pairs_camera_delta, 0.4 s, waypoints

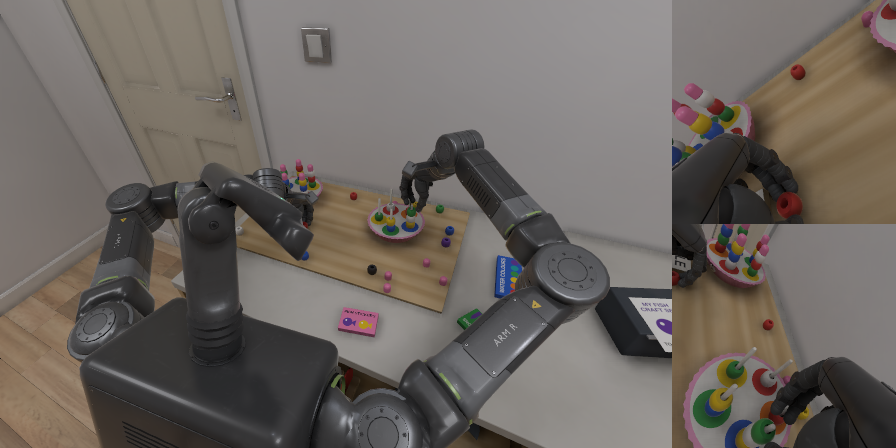R 200 -53 860, 7 77 64, -41 -56 72, 23, tips 15 27 124, 24 66 125, 6 66 125, -10 42 59, -21 41 53. L -94 3 974, 7 77 64, -35 62 -71, 18, tips 15 -30 124, 24 -63 125, 6 -64 125, -10 -40 66, -21 -39 59. Base. Camera 1403, -7 -77 -64

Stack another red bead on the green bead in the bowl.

R: position x=+52 y=-45 z=+32 rotation rx=+0.6 ry=+8.2 rz=+6.9 grip=+6 thumb thumb_x=+0 thumb_y=-3 thumb_z=+0 index index_x=+0 index_y=+3 index_z=+0 middle middle_x=+0 middle_y=+3 middle_z=+0 ring ring_x=+0 ring_y=+1 ring_z=+3 little little_x=+0 little_y=+0 little_z=+3 | L: position x=+37 y=-38 z=-36 rotation rx=-0.2 ry=-1.0 rz=-0.9 grip=-17 thumb thumb_x=+1 thumb_y=-10 thumb_z=-2 index index_x=-1 index_y=+6 index_z=-1 middle middle_x=+0 middle_y=+6 middle_z=-2 ring ring_x=+0 ring_y=+0 ring_z=-6 little little_x=+1 little_y=+0 little_z=-4 | base forward=+0 left=+0 turn_left=+0.0
